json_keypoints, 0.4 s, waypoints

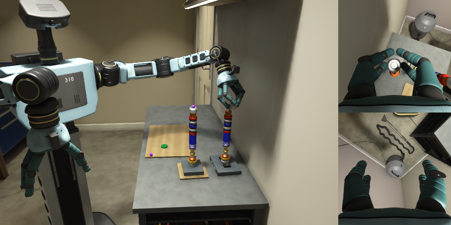R 530 -172 312, 0 0 -100, 0 100 0, 112, tips 19 -66 131, 19 66 131, -19 66 131, -19 -66 131. L 551 529 324, 54 -21 -82, -36 -93 0, 3, tips 19 11 129, 19 -8 128, -19 -23 132, -19 21 132. Base. Camera 1080 -300 658, -70 62 -36, 67 74 -2
{"right": {"points": [530.7, -172.3, 432.2, 530.3, -238.2, 312.2, 530.3, -106.5, 312.1], "thumb": [18.6, -65.8, 131.2], "index": [18.6, 65.7, 131.2], "middle": [-18.6, 65.7, 131.2], "ring": [-18.6, -65.7, 131.2]}, "left": {"points": [486.0, 553.5, 422.4, 546.5, 518.1, 324.3, 554.7, 539.4, 324.4], "thumb": [18.6, 10.6, 129.0], "index": [18.6, -8.4, 128.0], "middle": [-18.6, -23.3, 131.6], "ring": [-18.6, 21.4, 131.7]}, "base": [0.0, 0.0, 0.000]}

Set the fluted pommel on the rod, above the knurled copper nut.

{"right": {"points": [530.0, -172.4, 432.5, 529.7, -238.2, 312.5, 529.6, -106.5, 312.6]}, "left": {"points": [465.3, 559.5, 415.2, 525.5, 524.9, 316.7, 533.6, 546.1, 316.7], "thumb": [18.6, 10.8, 129.1], "index": [18.6, -8.8, 127.9], "middle": [-18.6, -10.6, 128.0], "ring": [-18.6, 7.8, 127.5]}, "base": [-0.1, -0.1, 0.000]}
